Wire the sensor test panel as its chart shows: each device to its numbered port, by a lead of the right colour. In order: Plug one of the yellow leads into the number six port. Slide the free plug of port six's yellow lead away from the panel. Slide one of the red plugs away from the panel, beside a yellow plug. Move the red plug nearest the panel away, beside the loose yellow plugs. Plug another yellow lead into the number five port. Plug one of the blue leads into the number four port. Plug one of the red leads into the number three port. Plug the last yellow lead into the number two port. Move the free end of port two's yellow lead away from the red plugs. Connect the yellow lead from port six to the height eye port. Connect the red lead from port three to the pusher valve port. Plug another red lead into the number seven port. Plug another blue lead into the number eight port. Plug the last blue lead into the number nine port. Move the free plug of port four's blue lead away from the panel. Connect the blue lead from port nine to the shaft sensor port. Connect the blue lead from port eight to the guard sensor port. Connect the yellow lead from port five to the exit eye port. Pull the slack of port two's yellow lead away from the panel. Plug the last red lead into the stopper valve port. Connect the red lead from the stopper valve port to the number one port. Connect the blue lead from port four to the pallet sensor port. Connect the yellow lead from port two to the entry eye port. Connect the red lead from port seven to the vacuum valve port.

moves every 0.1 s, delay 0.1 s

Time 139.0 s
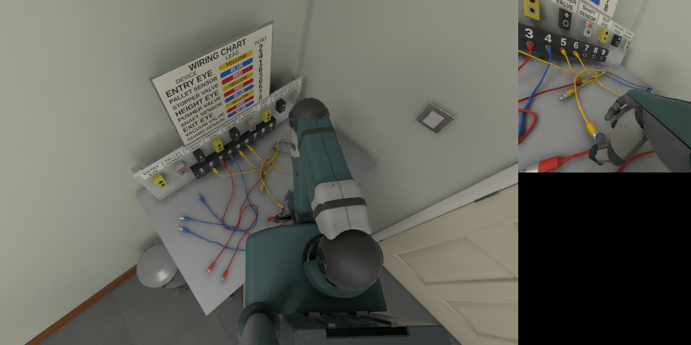C562 R530730329469594514527494596016t517525606i517569608m506543574e535612347

hold
R501500500500500500500
hold
R499500501
R495503505500498500500
R492506508500497500500
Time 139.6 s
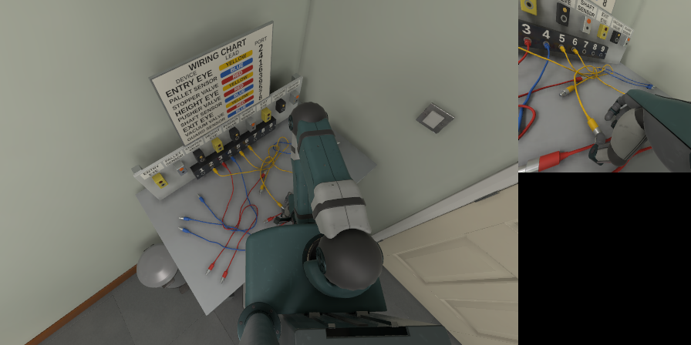C562 R530732329468594514528495596016t517525606i517569608m506543574e535615347

R491509509500497500500
R493511508500498500500
R496512504500499500500
R499511501
R500507500
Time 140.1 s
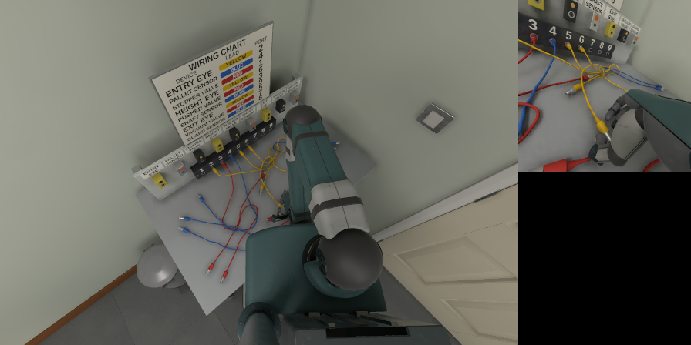C562 R527737332468594513524495597016t517525606i517569608m506543574e532617346

hold
Rt499499501
Rt499498501
Rt500504501i500495500
R501502500
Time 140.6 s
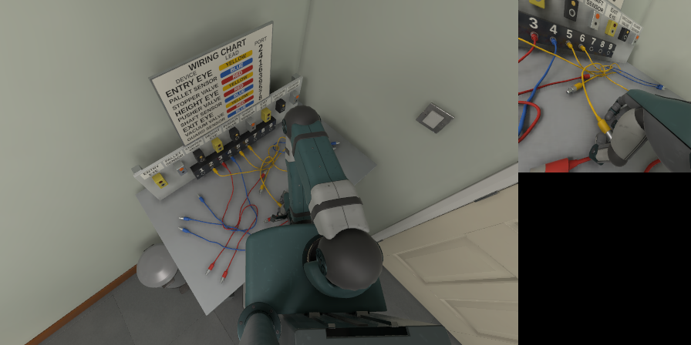C562 R526738332468594512524496597016t517525606i517569608m506543574e531617346

R501501501i501495500
R501500502i501495500
Rt500503500i500495500
Rt500504500i500495500
Rt500504500i500495500
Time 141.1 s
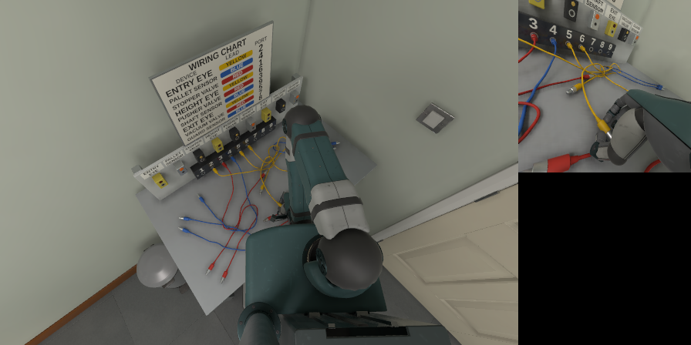C562 R526737332468594512524495597009t518528607i518562608m506543574e531617346

Rt500502499i501497499
Rt500506497i501494497m500500498
Rt501510495i502490494m500500497
R499500500t501511496i502490495m500500497
R496499501500499500500m500500497
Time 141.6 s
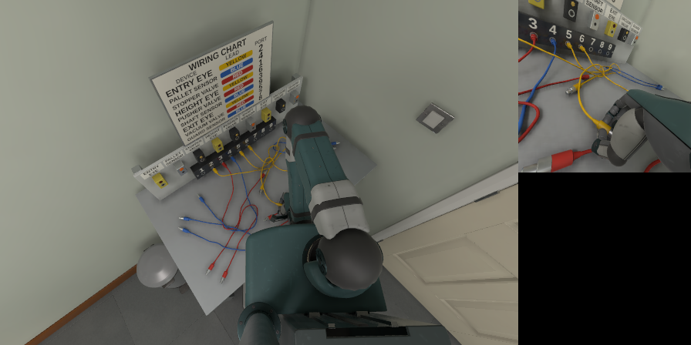C562 R526738332468594513524495597003t518532605i519557607m506543572e532618346

R494497502500498500500i502490495m500500497
R496492502t501509496m500500497
R502488502500501500500t501509496i501489494m500500497
R513487503500505500500
R523488502500509500500t501509496m500500497
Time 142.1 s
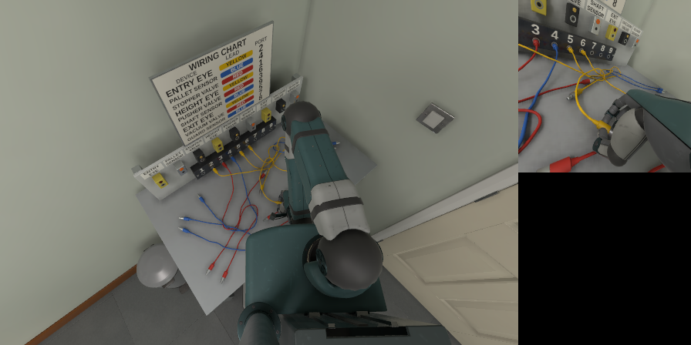C562 R526734333468594513524495597002t517534606i519557608m506543567e531614346

R532491503500512500500
R538496503500515500500
R540500503500516500500m500501498
R539504503500515500500
R533508503500512499500
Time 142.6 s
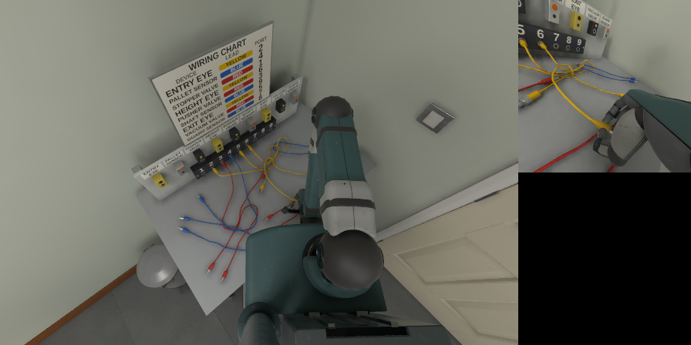C562 R544731335471594520547495588002t517534606i518557608m506544564e550611347

R526511502500509499500
R517512501500506500500
R510511501500504500500
R505506500
hold
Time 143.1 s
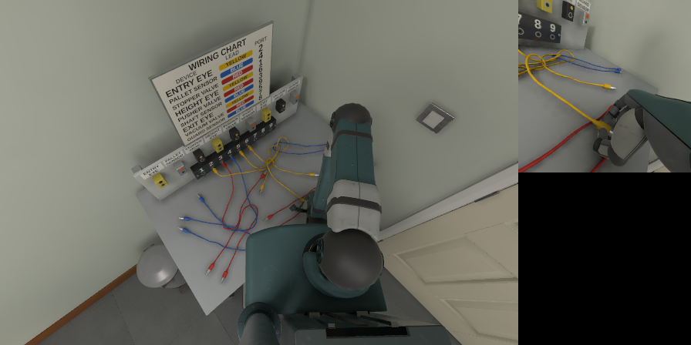C562 R554737336474594524558495581002t517534606i518557608m506544563e563615346

hold
hold
Rt501505498i501494497
Rt500500499i500499500
Rt500498500i500502500
Rt500496500i500504499
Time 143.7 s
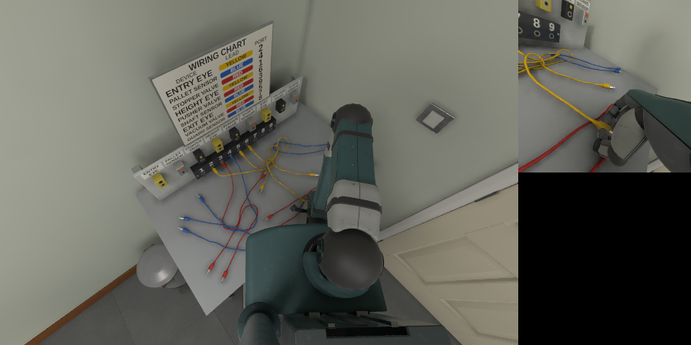C562 R554737336475594524558495581003t517533606i518558609m506544563e564615345

Rt499490500i499512499m500499503
Rt500489501i499512499m500500506
Rt500495500i499507499m500499507
Rt501500500i500501500m500500506
Ri500499500m500500505
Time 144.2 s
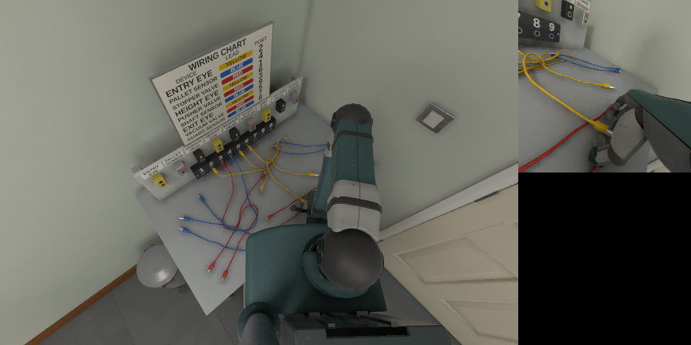C562 R554737336475594524558495581019t517523607i517571607m506543570e564615345

Rt500503500i500497500m500500504
R500495500i500498499m500500502
R499488500500499499500i500498500m500500501
R494480502500495497500t500501499i500498499
R486474505499489495500t500501500i500499501
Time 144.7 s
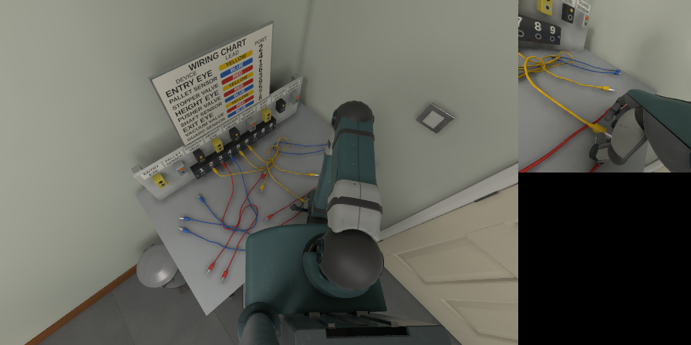C562 R554733336475594523557495582015t517526606i517568607m506543574e563613345

R476472509498481492500t500502499i500498499
R467473512498474489500t500501500i500500501
R460477515499469486500t501502499i501497499m500500499
R455483516499466484500t501500501i500500501m500500501
R451491516500465484500t500499501m500500501
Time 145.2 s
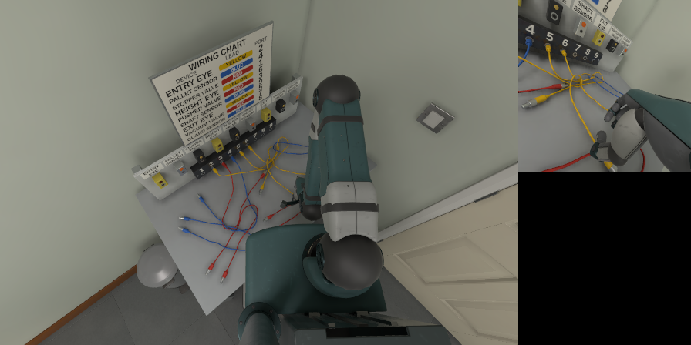C562 R541721341485598513521490597012t517528606i518566607m506543574e547593345

R449499517501464484500
R450506517502465483500
R452512516503467484500
R458518513503473487500
R467522509502480491500
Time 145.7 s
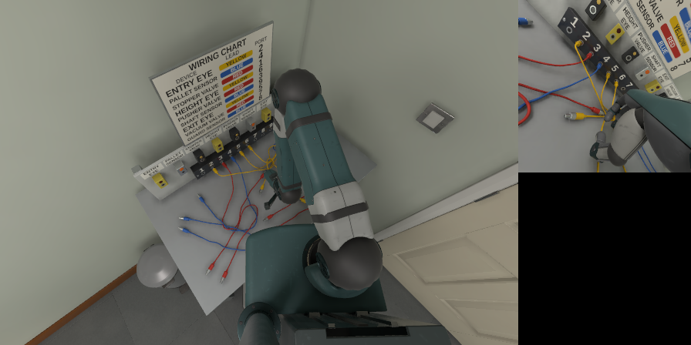C562 R515722351511598515451492587013t517527607i517566608m506543575e523585339

R478522505502487494500m500500499
R489520502501493497500
R495513501
R498505500
hold
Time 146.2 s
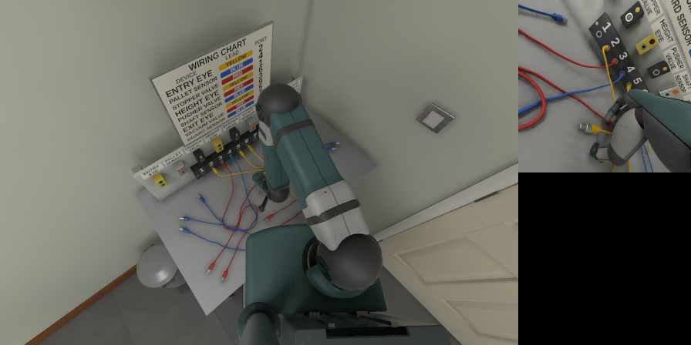C562 R507731353516597519436495577013t517527607i517566608m506543574e514594338

hold
R499501499505493496500
R499502499510486492500
R499503499513483490500
R499505499513484489500
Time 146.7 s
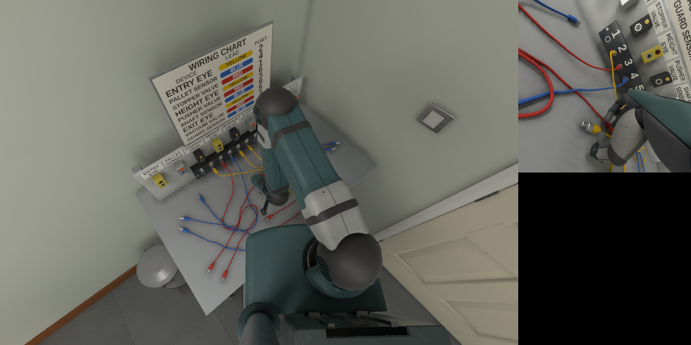C562 R507732353519594528429494570013t517527607i517566608m506543574e513596339

R500508499509488492500
R500511499505494496500
R500513500
R500511500
R500506500500500500500
